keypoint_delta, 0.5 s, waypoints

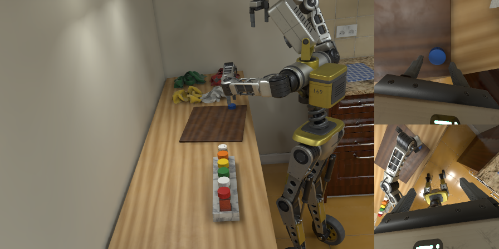R 343 456 2044, 0 100 0, 73 0 69, 110. L 158 909 2068, 0 100 -1, 52 1 86, 65. Base. Camera 974, -6 45 89, 99 13 0

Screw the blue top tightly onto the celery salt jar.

R500500500 L497537502501499500501499500 B500500500
